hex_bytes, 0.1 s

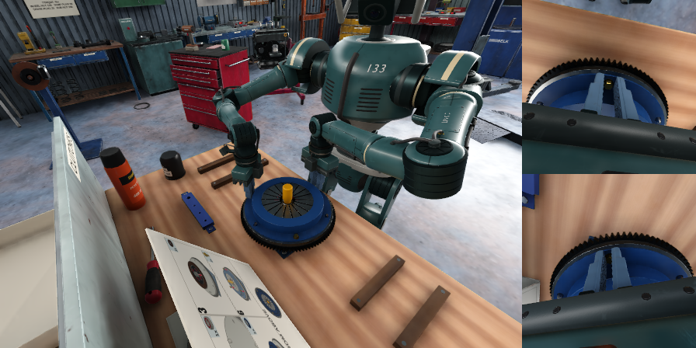R -61 507 571, 0 100 0, 37 0 93, 10. L 154 505 596, -1 100 -1, 55 -1 -83, 16. Base. Camera 593, -3 60 80, 100 5 0

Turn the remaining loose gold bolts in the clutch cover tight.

7FD80C8018077F8A55FFF7FD7F37FD8057FC583C68800800800
